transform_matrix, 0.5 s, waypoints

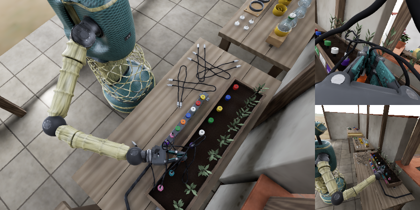R 901 -441 155, 82 58 -2, 58 -82 2, 6. Camera 931 -605 1100, -28 30 -91, 81 59 -5
matrix: 0.002 0.579 0.816 0.901 0.030 -0.815 0.578 -0.441 1.000 0.023 -0.019 0.155; gripper: 0.006

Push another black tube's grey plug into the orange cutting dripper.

matrix: 0.001 0.593 0.805 0.904 0.001 -0.805 0.593 -0.434 1.000 0.000 -0.001 0.150; gripper: 0.000
